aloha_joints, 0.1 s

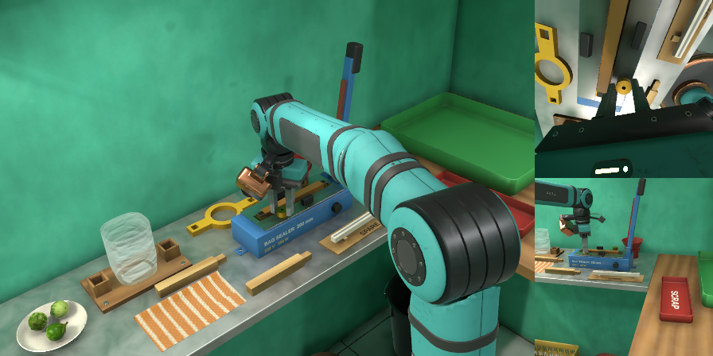R joints 39 3 99 0 77 -136, 551 -393 930, 0 0 -100, -99 -12 0, 26. Camera 29 486 1656, 45 -72 -53, -87 -49 -7
[0.675, 0.058, 1.731, 0.001, 1.348, -2.370, 0.24]

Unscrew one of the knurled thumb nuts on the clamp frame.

[0.676, 0.059, 1.731, 0.000, 1.349, -1.890, 0.37]
